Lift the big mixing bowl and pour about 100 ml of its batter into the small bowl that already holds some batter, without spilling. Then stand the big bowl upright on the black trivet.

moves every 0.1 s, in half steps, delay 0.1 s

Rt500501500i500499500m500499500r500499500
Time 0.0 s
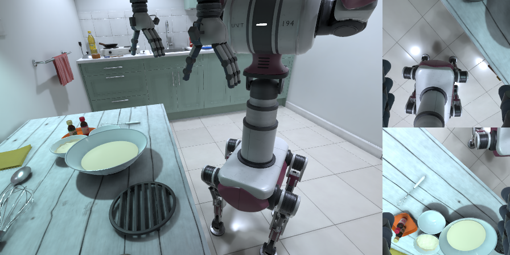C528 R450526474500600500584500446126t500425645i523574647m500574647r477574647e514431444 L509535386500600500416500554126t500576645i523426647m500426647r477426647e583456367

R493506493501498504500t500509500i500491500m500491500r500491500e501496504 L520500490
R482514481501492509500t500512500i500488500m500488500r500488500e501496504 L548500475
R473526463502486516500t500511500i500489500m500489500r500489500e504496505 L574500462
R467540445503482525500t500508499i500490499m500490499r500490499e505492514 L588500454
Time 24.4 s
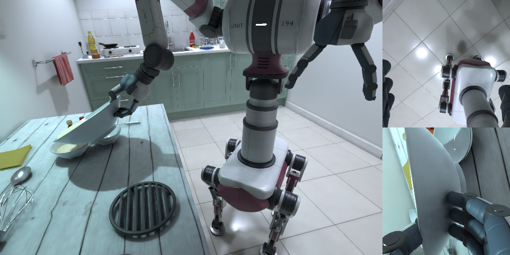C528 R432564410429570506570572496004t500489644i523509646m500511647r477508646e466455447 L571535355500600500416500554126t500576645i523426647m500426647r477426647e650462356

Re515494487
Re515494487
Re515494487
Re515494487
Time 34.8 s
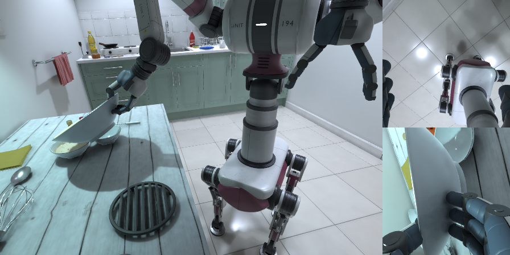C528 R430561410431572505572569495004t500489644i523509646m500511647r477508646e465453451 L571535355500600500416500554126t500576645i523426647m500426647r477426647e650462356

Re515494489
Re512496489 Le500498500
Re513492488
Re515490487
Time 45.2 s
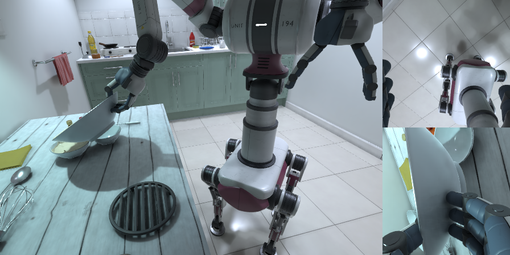C528 R430560410433574506574567495004t500489644i523509646m500511647r477508646e464452453 L571535355500600500416500554126t500576645i523426647m500426647r477426647e650461356

Re515492487
R504490499e516492484
Re515492487
Re513494488
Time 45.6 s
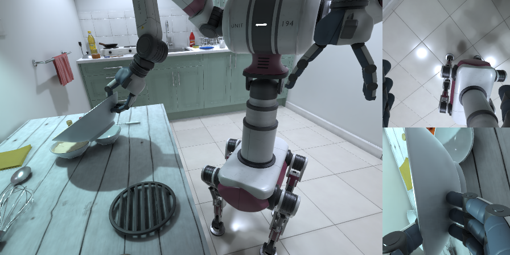C528 R430560410433574506574567495004t500489644i523509646m500511647r477508646e465452453 L571535355500600500416500554126t500576645i523426647m500426647r477426647e650461356

R506498501502500516500e515500477
R512512499504502526500e525510450
R518522497505502534500e535526425
R519526496504502536500e542532418
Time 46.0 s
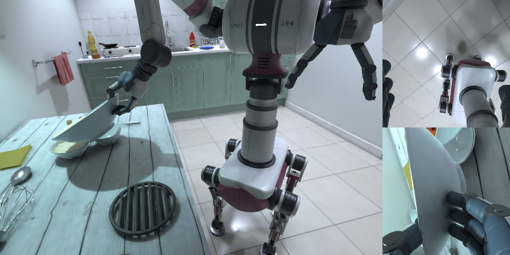C528 R431562410428569507569572495004t500489644i523509646m500511647r477508646e466453449 L571535355500600500416500554126t500576645i523426647m500426647r477426647e650461356

R518524497504502536500e542540421
R519526499505502538500e542544425
R516502498505502534500e539524445
R509452499e532472487
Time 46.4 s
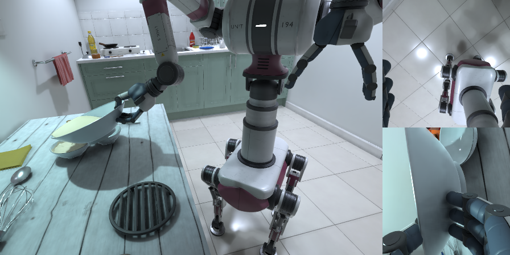C528 R434569409417555508555583496005t500489644i523509646m500511647r477508646e472462435 L571535355500600500416500554126t500576645i523426647m500426647r477426647e650462356

R503442500e522460504
R505508506503500515500e511516477
R503536500e507534468
R499484496e514484495
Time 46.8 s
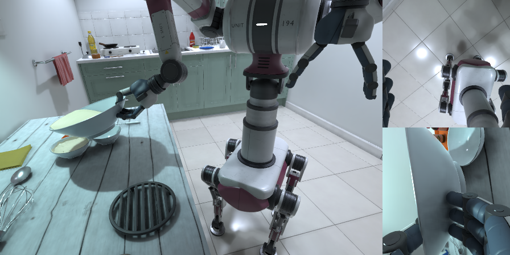C528 R435567409416553509553585497005t500489644i523510646m500511647r477509646e474461434 L572535355500600500416500554126t500576645i523426647m500426647r477426647e650461356

R500450500e519462506
R505500506e515508479
R504534502e508532467
R499486496e514486495
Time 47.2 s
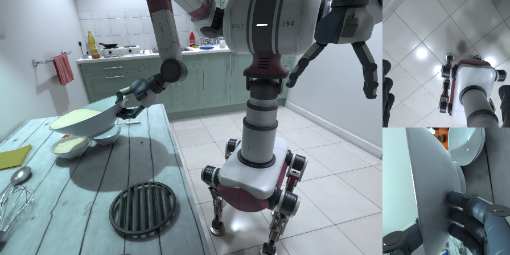C528 R435567410416553509553585497005t500489644i523510646m500511647r477509647e475461434 L572535355500600500416500554126t500576645i523426647m500426647r477426647e650462356

R502452499e519462506
R507500507e514510478
R506548501e509546461 Le499498498
R498540497e509534471 Le500502497
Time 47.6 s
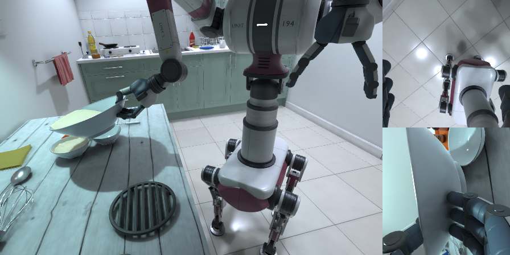C528 R435566410415553509553585497005t500489644i523510646m500512647r477509647e474460434 L572534355500600500416500554126t500576645i523426647m500426647r477426647e650461356

R500506500e511506485
Re515498487
Re516498488
R500494497e513498488
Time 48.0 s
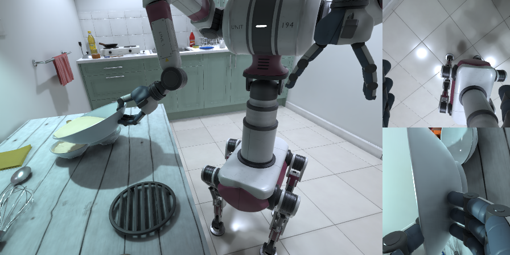C528 R435570409416553508553585497005t500489644i523510646m500512647r477509647e474465432 L572535355500600500416500554126t500576645i523426647m500426647r477426647e650462356

Re512500489
Re512498489
Re513498491
R500498500503502518500e515508479
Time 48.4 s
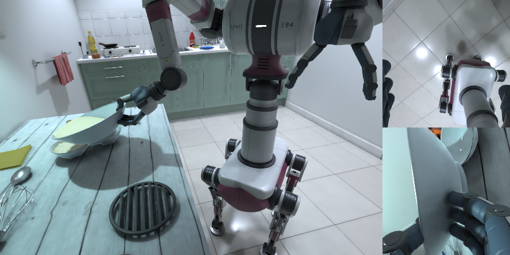C528 R434570409416553508553585497005t500489644i523510646m500512647r477509647e474465432 L571535355500600500416500554126t500576645i523426647m500426647r477426647e650462356

R497512500503502528500e523532464 Le500494500
R497526502504500536500e533554447
R497534502506500540500e536570444 Le497496502
R497516502505500538500e532558455
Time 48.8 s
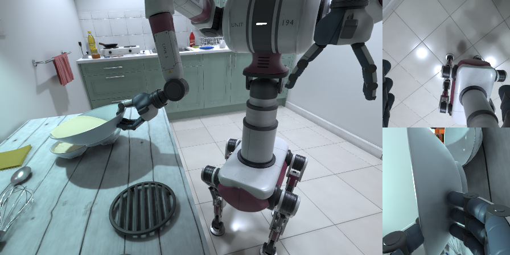C528 R433575409410544509544590498005t500489644i523510646m500512647r477510647e476471427 L571535355500600500416500554126t500576645i523426647m500426647r477426647e650461356

R500466500e529494482
R503438500e521458502 Le502502499
R502488503e515498489
R501540504e508544477
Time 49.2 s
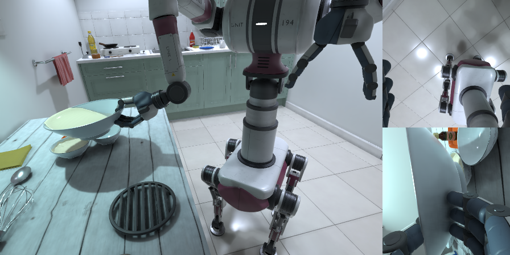C528 R433570409407536509536593498004t500490644i523510646m500512647r477509646e479472424 L572535355500600500416500554126t500576645i523426647m500426647r477426647e650461356

R499500498e512504489
R500450500e515456504
R505484504e511500492 Le500500500
R505534504e506544478
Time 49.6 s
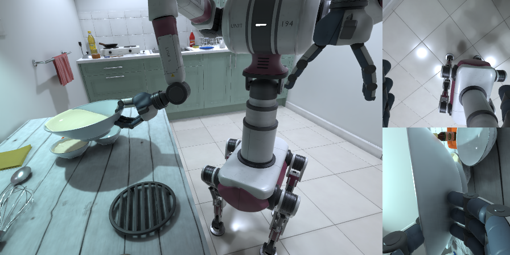C528 R433570409407536509536593498005t500490644i523510646m500512647r477510647e479473424 L572535355500600500416500554126t500576645i523426647m500426647r477426647e650462356

R499502498503500515500e510504490
R498452497e515462504 Le498498501
R504484502e513500491 Le501502502
R506536505e508544477
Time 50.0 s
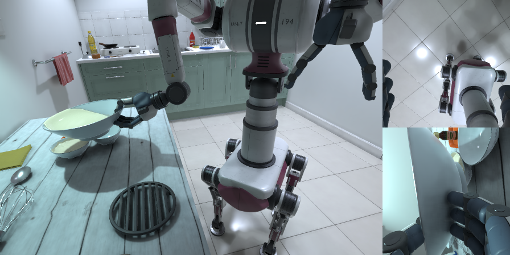C528 R433570409407535509535594498004t500490644i523509646m500512647r477510647e479473424 L572535355500600500416500554126t500576645i523426647m500426647r477426647e650461356

R498500497i500485494e511496492
R497452500e516460506 Le500494503
R506484505e514500492 Le500496503
R508546504e508552474
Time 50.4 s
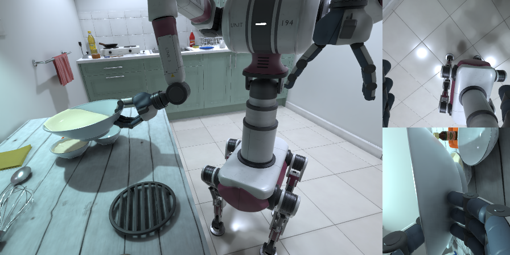C528 R432570409407535509535594498004t500490644i523510647m500512647r477510647e479473424 L572535355500600500416500554126t500576645i523426647m500426647r477426647e650461356

R498548497e511542477
Re509514489
R505486504e510498493
Re511502492
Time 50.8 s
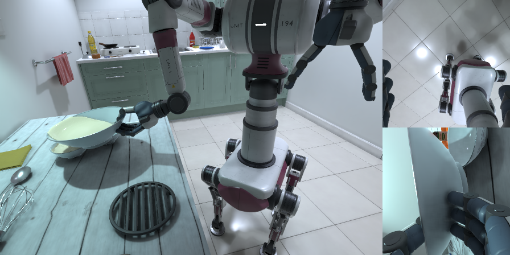C528 R432578409407535509535594499005t500490644i523511647m500513647r477511647e479480422 L571535355500600500416500554126t500576645i523426647m500426647r477426647e650461356

Re513502491
Re511502492
Re511500492
Re513500493
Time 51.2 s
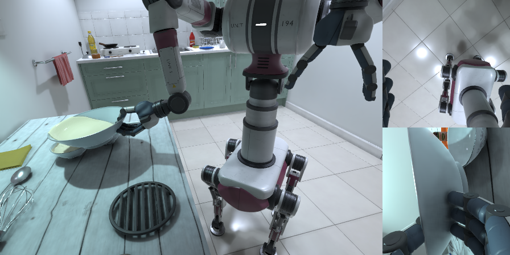C528 R433578409407536509536593499006t500490644i523511647m500513647r477511647e479480422 L571535355500600500416500554126t500576645i523426647m500426647r477426647e650461356

Re511500492
Re511502492
Re511500492
Re511500492
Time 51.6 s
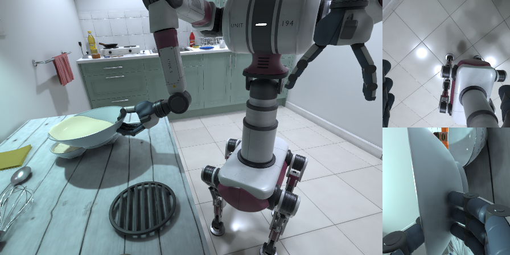C528 R433578409407535509536593499006t500490644i523511647m500513647r477511647e479480422 L571535355500600500416500554126t500576645i523426647m500426647r477426647e650461356

Re511500492
Re511500492
Re511500492
Re511500492
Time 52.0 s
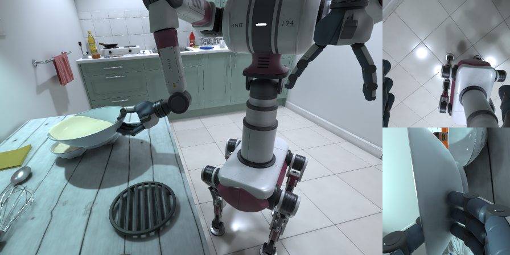C528 R433578409407535509536593499006t500490644i523511647m500513647r477511647e479480422 L571535355500600500416500554126t500576645i523426647m500426647r477426647e650461356

Re511500492
Re511500492
Re511500492
Re511500492
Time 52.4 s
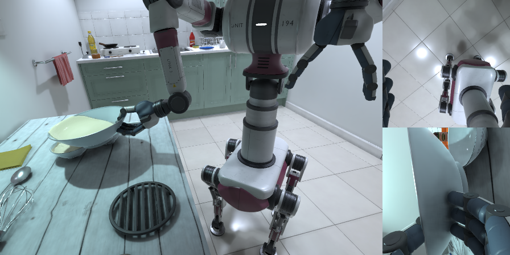C528 R433578409407535509536593499006t500490644i523511647m500513647r477511647e479480422 L571535355500600500416500554126t500576645i523426647m500426647r477426647e650461356

Re511500492
Re511500492
Re511500492
Re511500492
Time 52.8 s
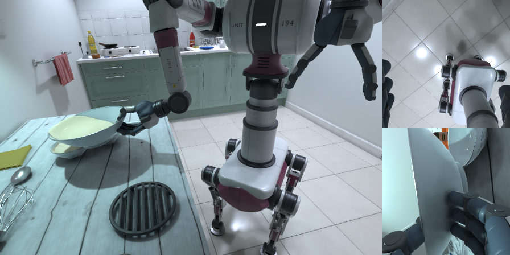C528 R433578409407535509536593499006t500490644i523511647m500513647r477511647e479480422 L571535355500600500416500554126t500576645i523426647m500426647r477426647e650461356

Re511500492
Re511500492
Re511500492
Re511500492
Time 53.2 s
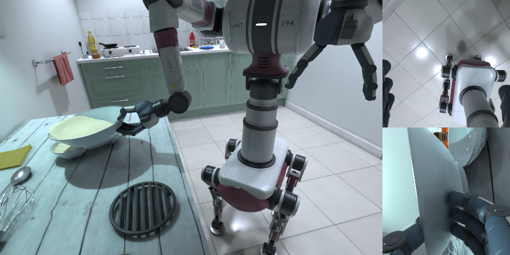C528 R433578409407535509536593499006t500490644i523511647m500513647r477511647e479480422 L571535355500600500416500554126t500576645i523426647m500426647r477426647e650461356

Re511500492
Re511500492
Re511500492
Re511500492
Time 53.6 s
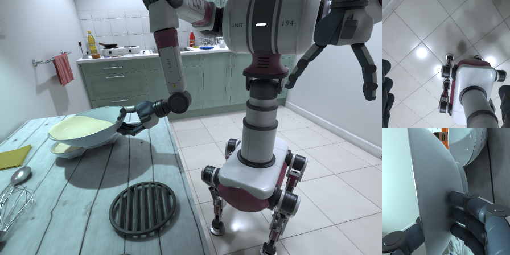C528 R433578409407535509536593499006t500490644i523511647m500513647r477511647e479480422 L571535355500600500416500554126t500576645i523426647m500426647r477426647e650461356

Re511500492
Re511500492
Re511500492
Re511500492
